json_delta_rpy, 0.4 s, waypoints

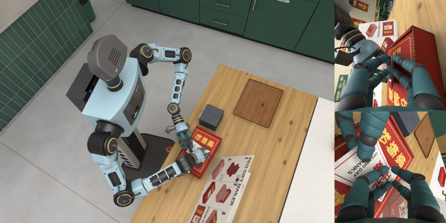R 448 -46 881, 30 60 -74, 72 36 58, 4, tips 19 -10 131, 19 10 131, -19 11 132, -19 -3 128. L 360 -43 905, 55 -78 -29, -36 9 -93, 7, tips 18 12 131, 19 -11 131, -19 -10 131, -19 11 131. Base. Camera 500 -453 2088, -23 44 -87, 95 28 -11

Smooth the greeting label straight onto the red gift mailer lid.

{"right": {"position": {"x": 0.7, "y": -0.1, "z": -4.6}, "rotation": {"roll": 0.1, "pitch": 0.4, "yaw": 0.0}, "grip": 0.04, "thumb": {"thumb_x": -0.9, "thumb_y": -0.2, "thumb_z": 0.9}, "index": {"index_x": 0.0, "index_y": 0.3, "index_z": 0.1}, "middle": {"middle_x": 0.0, "middle_y": -0.8, "middle_z": -0.2}, "ring": {"ring_x": 0.0, "ring_y": -22.8, "ring_z": 8.3}}, "left": {"position": {"x": -2.0, "y": 1.1, "z": -0.3}, "rotation": {"roll": 0.0, "pitch": 0.0, "yaw": -0.1}, "grip": 0.11, "thumb": {"thumb_x": 0.0, "thumb_y": 2.1, "thumb_z": 0.5}, "index": {"index_x": 0.0, "index_y": -3.1, "index_z": 0.5}, "middle": {"middle_x": 0.0, "middle_y": -3.5, "middle_z": 0.4}, "ring": {"ring_x": 0.0, "ring_y": 5.3, "ring_z": -0.5}}, "base": {"forward": 0.0, "left": -0.1, "turn_left": 0.0}}
